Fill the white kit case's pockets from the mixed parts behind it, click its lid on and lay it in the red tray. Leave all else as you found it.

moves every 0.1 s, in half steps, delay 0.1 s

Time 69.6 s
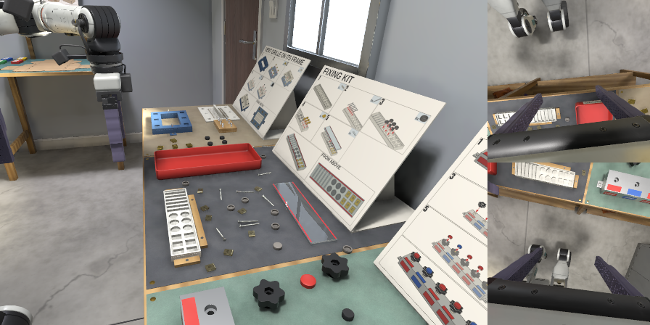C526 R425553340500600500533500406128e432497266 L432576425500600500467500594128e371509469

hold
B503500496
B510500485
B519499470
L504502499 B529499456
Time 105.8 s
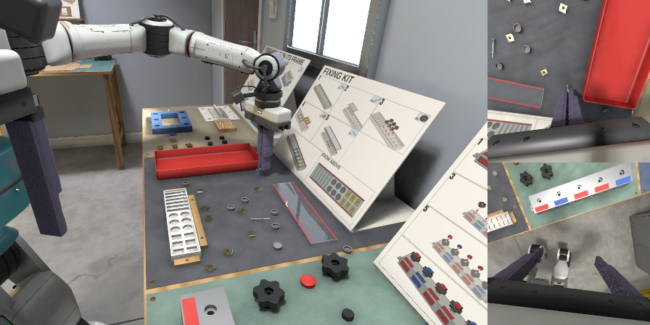C526 R455553302500600500485500401128e427497233 L517597444501600500435500576002e446518470

L458486458498428501500e482490513
L453488454499420503500e485488510
L449490449499412503500
L445492446500406500500
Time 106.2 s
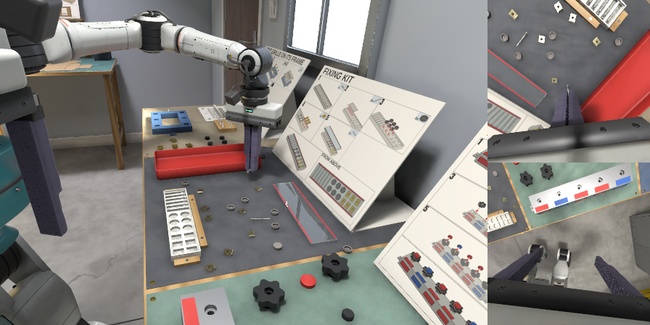C526 R455553302500600500485500401128e427497233 L508594435500600500405500530002e442516472

L444492442500402500500
L441496441498400501500
L439498442498398501500
L440500444498398501500e498492501
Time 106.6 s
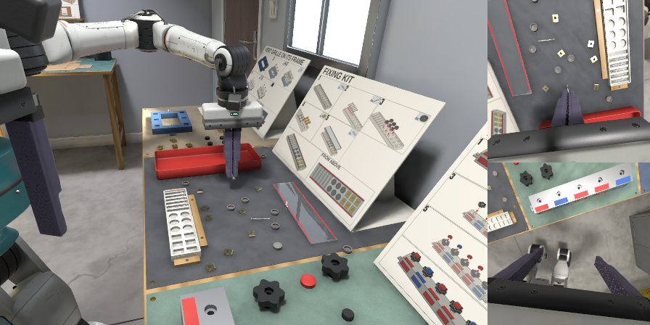C526 R455553302500600500485500401128e427497233 L495592423501600500409501458002e440516474

L442502443499402503500
L445504444499404503500
L448508447500410500500
L452508452500416500500
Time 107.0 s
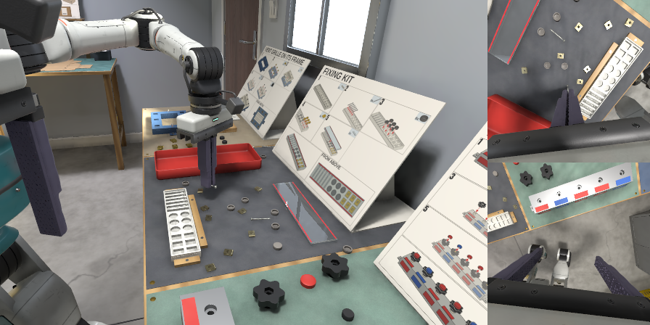C526 R455553302500600500485500401128e427497233 L482593411500600500460500408002e442516473

L456510457498424501500
L462514461498432501500
L468516467500444500500
L476516475500456500500e517498487
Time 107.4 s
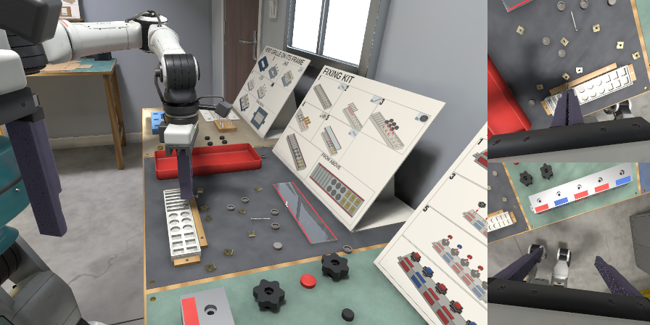C526 R455553302500600500485500401128e427497233 L473596402500600500514500401002e446517470

L486510486498474501500
hold
hold
hold
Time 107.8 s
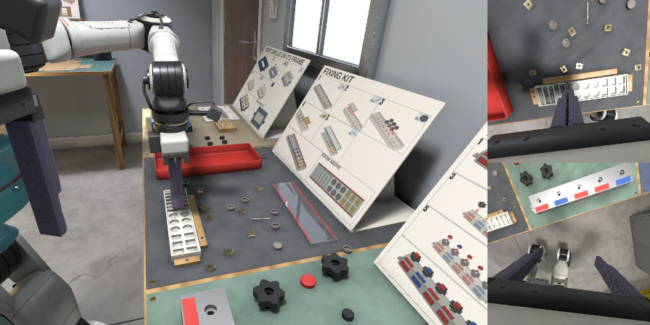C526 R455553302500600500485500401128e427496233 L470597399500600500529500404002e447516469

L500506500
L500512500
L501512502
L501508502502500499511
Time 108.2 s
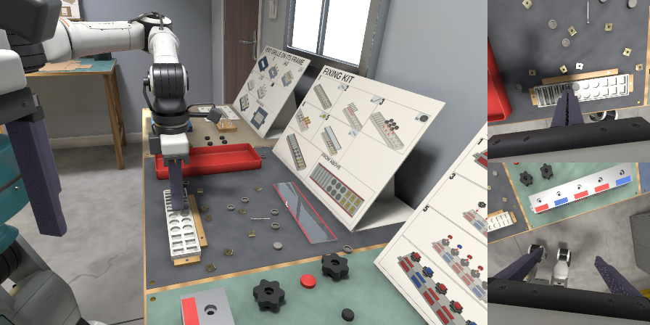C526 R455553302500600500485500401128e427496233 L470599399500600500529500404002e447517469

L500504500
hold
hold
hold
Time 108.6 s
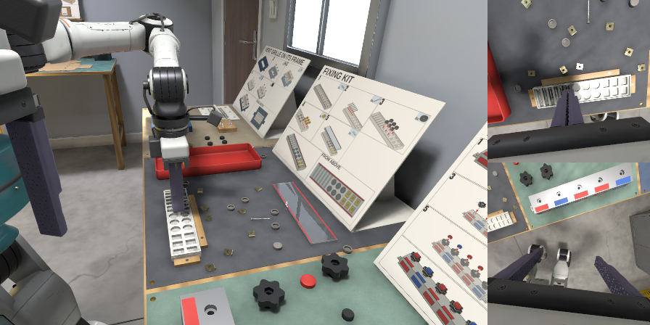C526 R455553302500600500485500401128e427496233 L470600399500600500529500404008e447517469

hold
L500498500
L500486500
L500474504500500500512
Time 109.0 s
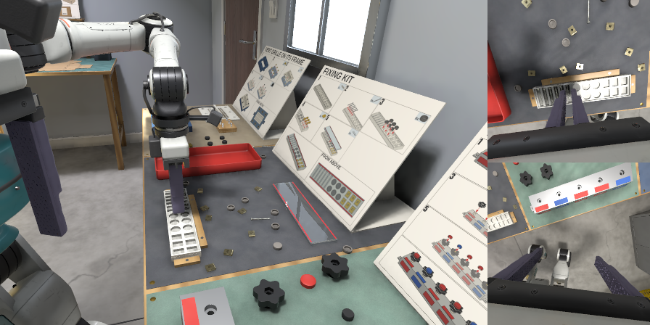C526 R455553302500600500485500401128e427496233 L470599399500600500529500404013e447517469

L498470524500494500500
L498474546500490500500
L498482567500484500500
L497492582500480500500
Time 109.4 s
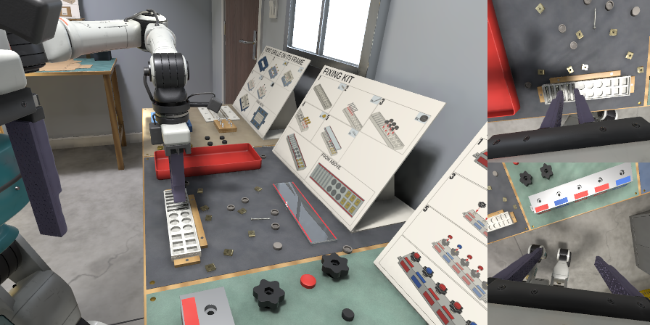C526 R455553302500600500485500401128e427496233 L470593406500600500534500406025e438516476

L495502589500478500500
L497510587501480502500
L499520575501482502500
L499526558500486500500
